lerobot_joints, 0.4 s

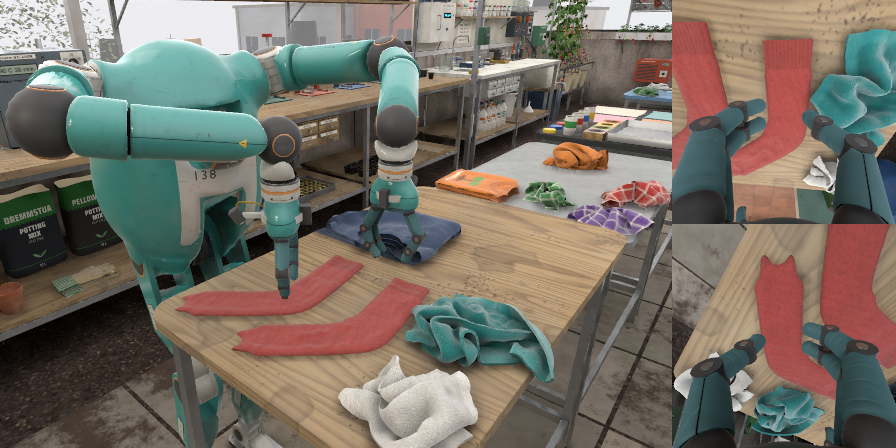R joints 91 46 -80 93 91 -81 -71, 477 -103 918, 0 -1 -100, -73 68 -1, 41, tips 0 -29 146, 12 29 147, -12 28 147. L joints 101 40 -96 76 -76 72 62, 536 105 916, 0 0 -100, 99 16 0, 40, tips 0 29 146, 12 -28 146, -12 -28 146. Torso joints 482. Base. Camera 1034 -534 1317, -65 65 -39, 71 71 -1
{"right_j1.pos": 90.7, "right_j2.pos": 45.9, "right_j3.pos": -80.2, "right_j4.pos": 93.2, "right_j5.pos": 90.6, "right_j6.pos": -81.3, "right_j7.pos": -71.1, "right_grip.pos": 32, "right_thumb_x.pos": 0.0, "right_thumb_y.pos": -29.5, "right_thumb_z.pos": 145.8, "right_index_x.pos": 11.5, "right_index_y.pos": 28.5, "right_index_z.pos": 146.8, "right_middle_x.pos": -11.5, "right_middle_y.pos": 27.9, "right_middle_z.pos": 146.8, "left_j1.pos": 100.6, "left_j2.pos": 40.3, "left_j3.pos": -95.8, "left_j4.pos": 75.9, "left_j5.pos": -76.4, "left_j6.pos": 72.3, "left_j7.pos": 62.4, "left_grip.pos": 32, "left_thumb_x.pos": 0.0, "left_thumb_y.pos": 29.1, "left_thumb_z.pos": 145.6, "left_index_x.pos": 11.5, "left_index_y.pos": -27.9, "left_index_z.pos": 146.3, "left_middle_x.pos": -11.5, "left_middle_y.pos": -27.8, "left_middle_z.pos": 146.2, "t1.pos": 482.1, "forward.pos": 0.0, "left.pos": 0.0, "turn_left.pos": 0.0}

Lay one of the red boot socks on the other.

{"right_j1.pos": 89.0, "right_j2.pos": 44.4, "right_j3.pos": -80.9, "right_j4.pos": 91.0, "right_j5.pos": 88.9, "right_j6.pos": -79.8, "right_j7.pos": -72.1, "right_grip.pos": 31, "right_thumb_x.pos": 0.0, "right_thumb_y.pos": -28.5, "right_thumb_z.pos": 145.8, "right_index_x.pos": 11.5, "right_index_y.pos": 28.3, "right_index_z.pos": 146.8, "right_middle_x.pos": -11.5, "right_middle_y.pos": 28.4, "right_middle_z.pos": 146.8, "left_j1.pos": 98.7, "left_j2.pos": 38.2, "left_j3.pos": -96.1, "left_j4.pos": 72.7, "left_j5.pos": -77.2, "left_j6.pos": 71.1, "left_j7.pos": 61.0, "left_grip.pos": 31, "left_thumb_x.pos": 0.0, "left_thumb_y.pos": 28.4, "left_thumb_z.pos": 145.1, "left_index_x.pos": 11.5, "left_index_y.pos": -28.1, "left_index_z.pos": 146.3, "left_middle_x.pos": -11.5, "left_middle_y.pos": -27.5, "left_middle_z.pos": 146.2, "t1.pos": 482.1, "forward.pos": 0.0, "left.pos": 0.2, "turn_left.pos": 0.0}
